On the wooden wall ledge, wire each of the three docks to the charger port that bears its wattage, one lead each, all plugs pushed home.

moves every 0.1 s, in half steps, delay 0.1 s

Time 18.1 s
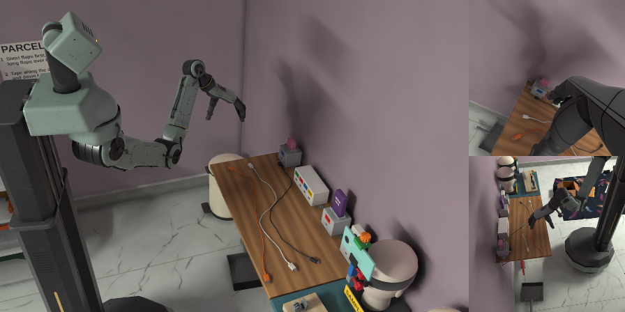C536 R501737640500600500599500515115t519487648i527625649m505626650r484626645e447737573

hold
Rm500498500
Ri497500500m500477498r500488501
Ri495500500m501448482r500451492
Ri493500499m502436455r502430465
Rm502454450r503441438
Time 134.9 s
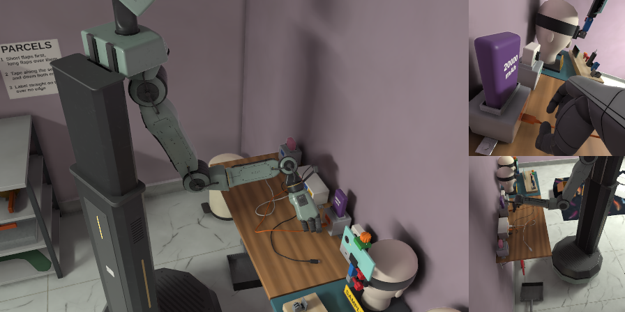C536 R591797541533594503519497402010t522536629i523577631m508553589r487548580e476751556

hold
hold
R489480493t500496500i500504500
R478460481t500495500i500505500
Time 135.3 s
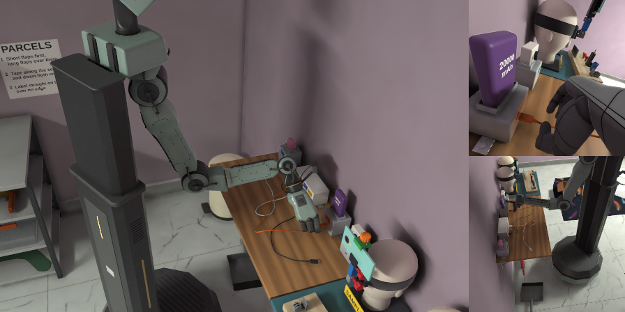C536 R589797541532595503519497402010t522536629i523577631m508553589r487548580e476751556

R479466455
R486484430500498502500i499502500
R494504419502496502500t500499500
R498518417
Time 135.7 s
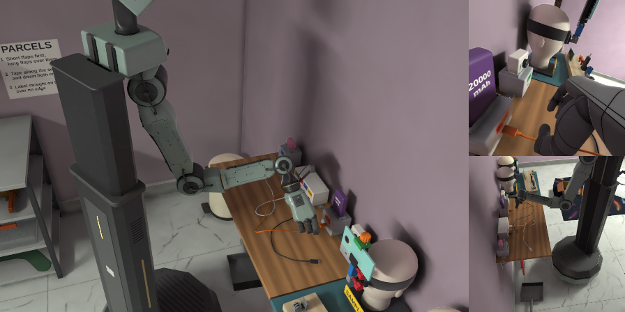C536 R585791532532595503519497402017t522531629i523582631m508553589r487548580e472752553

R497524419500498502500
R495526427
R495524443
R495520459
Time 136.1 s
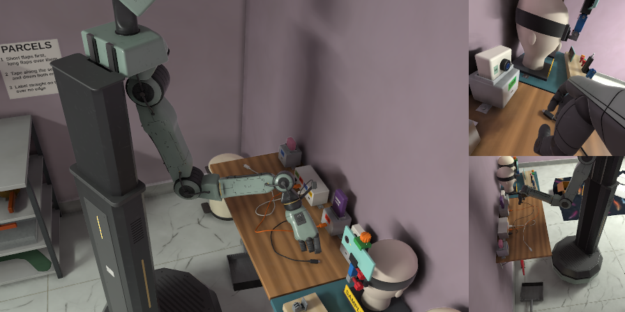C536 R585795516530595505521499402018t522531629i523582631m508553589r487548580e471753549

R497510477
R497504494500500500500
hold
hold
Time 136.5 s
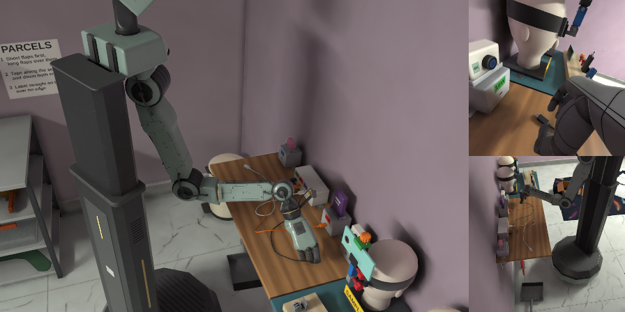C536 R584798508530595505521499402018t522531629i523582631m508553589r487548580e471753547

R503514490498504500500
R504530482500510500500
R504534486500510500500
R503530494500506500500
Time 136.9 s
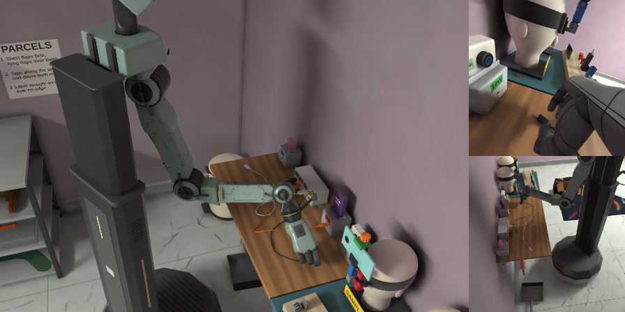C536 R584801507531595504519498402018t522531629i523582631m508553589r487548580e472752547

R500522498
R498514500
hold
R500504500
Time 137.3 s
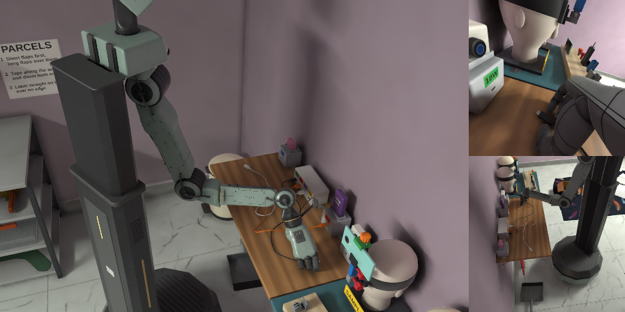C536 R584807505531595503515499401018t522531628i523582631m508553589r487548580e473752547

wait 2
Rt500503500i501496500
Rt500505500i501495500
Ri501495500
Ri500495500
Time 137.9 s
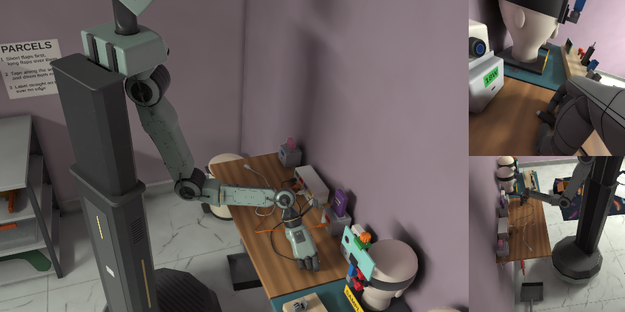C536 R584807505531595504516499401016t523532628i523580631m508553589r487548580e473752547

Ri500495500
Ri500495500
Rt499502501i501495500
Rt499503501i500495500
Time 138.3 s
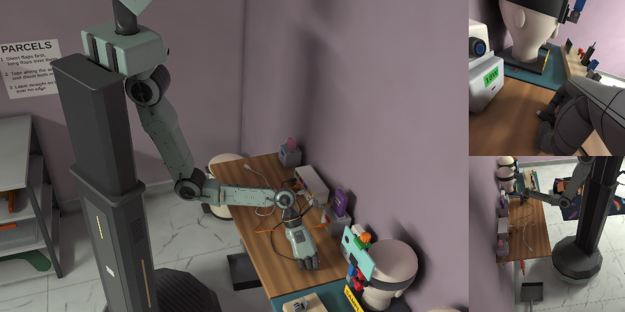C536 R584807505531595504515499401008t523536628i524573631m508553589r487548580e473752547

Rt499504501i500495500
Rt499504500i500495500
Rt499500500i500498499
Rt500503498i501496497m500500498r500500498
